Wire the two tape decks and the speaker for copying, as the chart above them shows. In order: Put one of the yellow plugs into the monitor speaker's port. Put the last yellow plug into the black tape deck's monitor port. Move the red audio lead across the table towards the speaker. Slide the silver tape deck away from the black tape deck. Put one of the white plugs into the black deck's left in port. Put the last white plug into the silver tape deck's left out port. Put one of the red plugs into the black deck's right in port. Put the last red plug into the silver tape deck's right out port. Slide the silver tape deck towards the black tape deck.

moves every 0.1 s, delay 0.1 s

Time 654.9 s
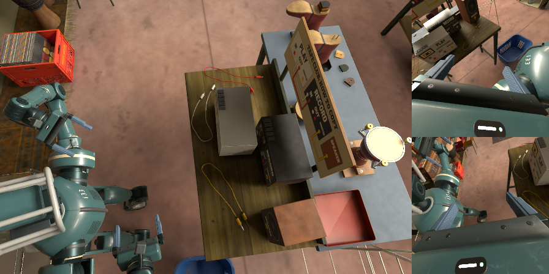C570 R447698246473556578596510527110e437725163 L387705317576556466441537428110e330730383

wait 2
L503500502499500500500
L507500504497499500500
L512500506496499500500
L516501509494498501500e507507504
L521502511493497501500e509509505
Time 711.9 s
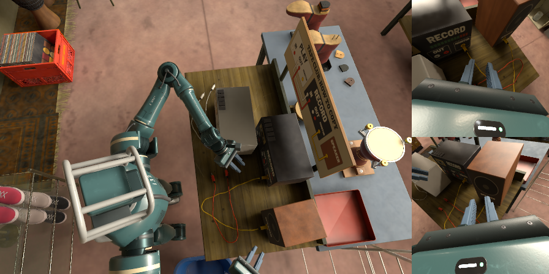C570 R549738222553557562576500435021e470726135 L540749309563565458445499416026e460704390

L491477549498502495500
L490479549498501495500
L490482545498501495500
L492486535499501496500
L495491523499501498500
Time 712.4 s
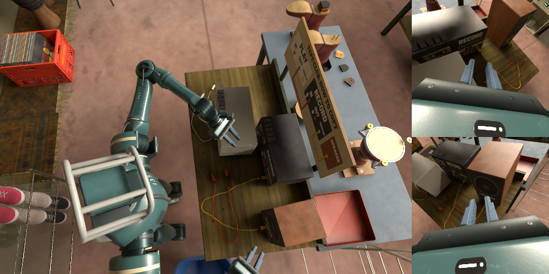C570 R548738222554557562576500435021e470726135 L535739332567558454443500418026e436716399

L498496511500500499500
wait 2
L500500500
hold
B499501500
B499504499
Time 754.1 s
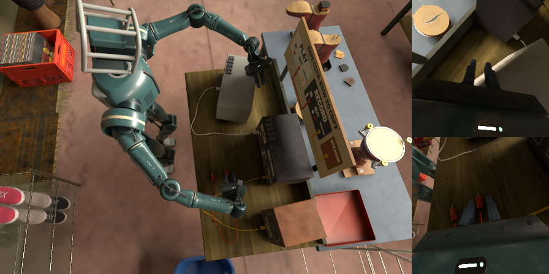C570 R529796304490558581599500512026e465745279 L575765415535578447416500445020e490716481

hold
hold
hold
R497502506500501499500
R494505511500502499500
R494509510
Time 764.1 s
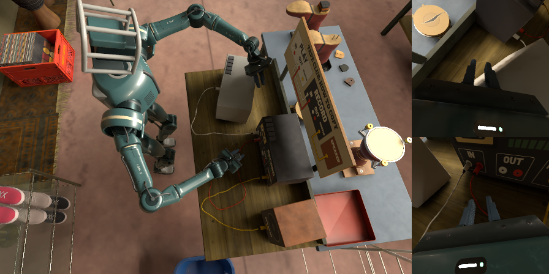C570 R543788327557561556570500428025e446734265 L574765415535578447416500445020e490717481

R469504473499474501500e483509495
R464499470499471500500
R460496467499470500500
R458496463499470500500
R457502464499472500500
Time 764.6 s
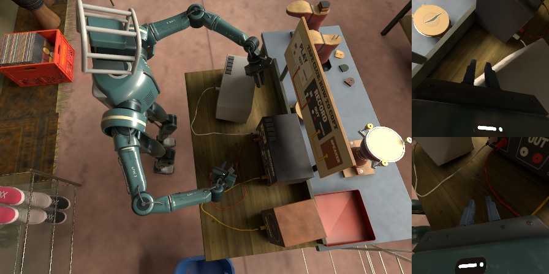C570 R525788311524562575595501469025e439736263 L574765415535578447416500445020e490717481

R458510467499476500500
R467516478499482500500
R480519491499488500500
R491516500499494500500
hold
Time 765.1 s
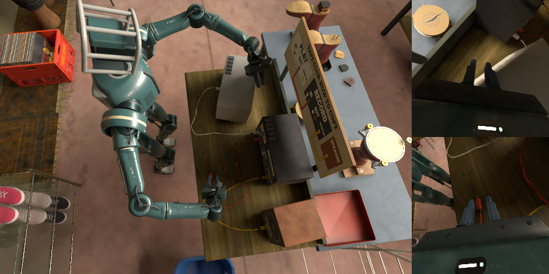C570 R508794300499562578600500502025e438737263 L574765415535578447416500445020e490717481

R500502500
hold
hold
R500501501
R498505505
R497510509
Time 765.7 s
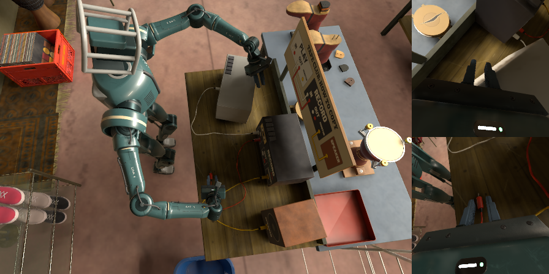C570 R508795301498563578600500502025e438737263 L574765415535578447416500445020e490717481

R497513509
R498513506
R499513503
R500512501
R500507500
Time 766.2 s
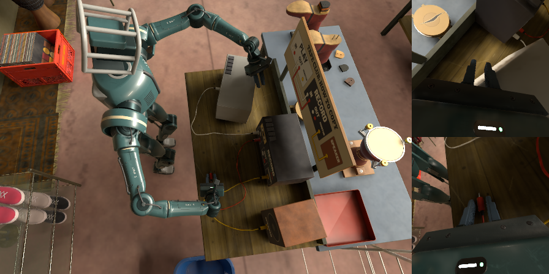C570 R507801304498562578600500502026e439739264 L574765415535578447416500445020e490717481

hold
hold
R500503500499501500475
R500502500
R501501500499500500500
hold
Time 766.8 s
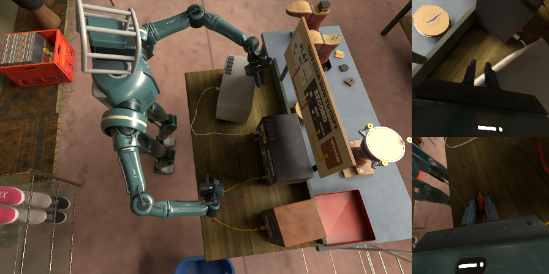C570 R506801303499562578600500502014e438739264 L574765415535577447416500445020e490717481

R502501500
hold
hold
R501493500
R501484500499501500500
R500475502498501500500
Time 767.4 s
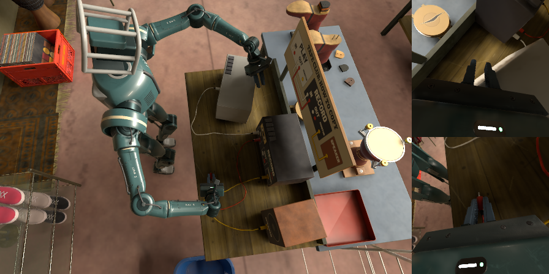C570 R507798304499563578600500502013e438738263 L574765415535578447416500445020e490717481

R499473506496503501500
R498476521491506502500
R497481536488509503500
R496488547487511504500
R495493551488512504500
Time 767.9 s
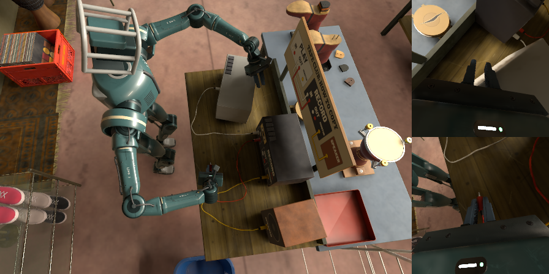C570 R506788317504575566599504489013e433732261 L574765415535578447416500445020e490717481

R495498553490514504500
R495500554492515504500
R495501554494516504500e523505507
R495501554495517504500e530504510
R495502554497519503500e534507514
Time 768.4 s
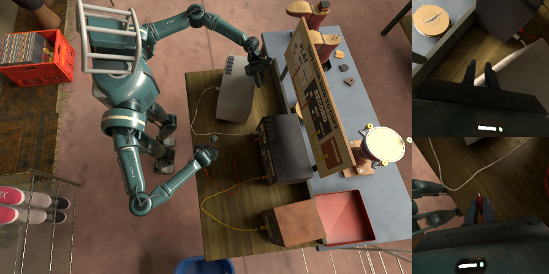C570 R503788344514585551593507463013e443734264 L574765415535578447416500445020e490717481

R496502553498521503500e538513519
R497502553499522502500e541516523
R498502554500523501500
R498501554501524499500
R499500553502526497500
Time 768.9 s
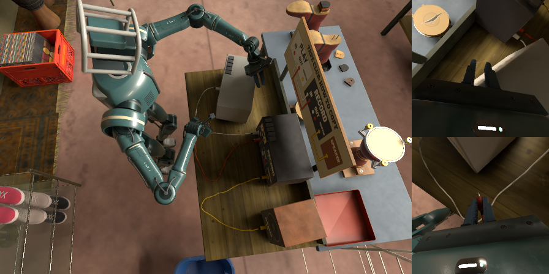C570 R502789372531586540572507430013e465743278 L574765415535578447416500445020e490717481

R501500553503527496500
R502500552504528494500
R503499550503528492500e535524575
R504499548502528491500e529517580
R506499545501528490500e525502582
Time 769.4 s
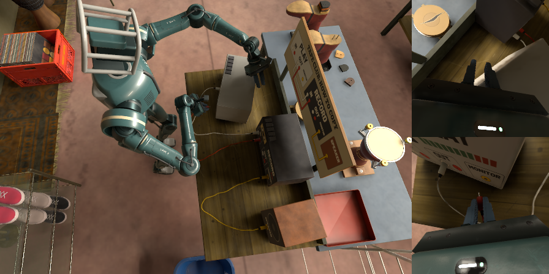C570 R504789398557579522531504405013e485756314 L574765415535578447416500445020e490717481

R507501542501528489500e520487581
R512503538500527488500e513480577
R516506532498525489500e505480569
R517508519498520491500e500484551
R515508508498515493500e498489532
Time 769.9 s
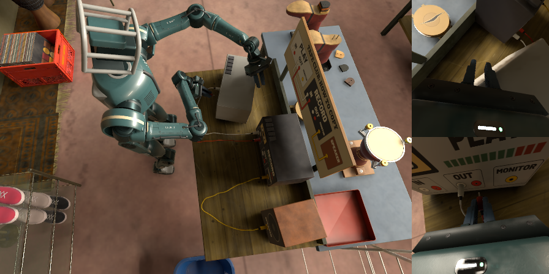C570 R510791416575566490486500401013e490748350 L574765415535578447416500445020e490717481

R510505501499508496500e499494514
hold
hold
hold
hold
R503500499500501500500
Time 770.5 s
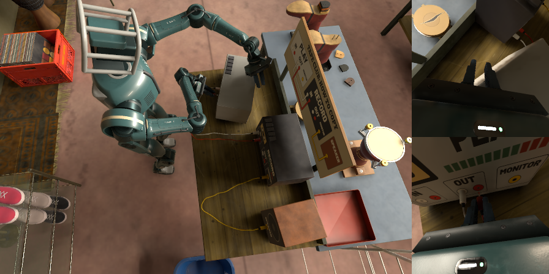C570 R513792416576563484479500402013e490746354 L574765415535578447416500445020e490717481

R507499498e502493499
R508499498e503488500
R506499498e503488500
R505500498e502491501
R506500499e502491500
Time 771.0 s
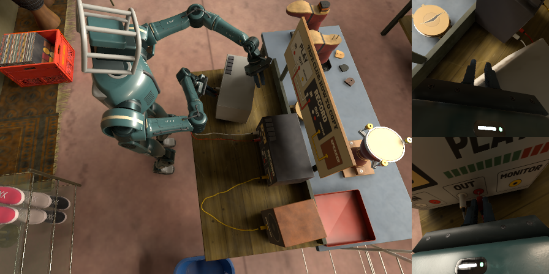C570 R516792415576563483478500402013e491742354 L574765415535578447416500445020e490717481

Re501495501
hold
R503501499
hold
R504501499
R507501499500500499500e501495500 L498502500
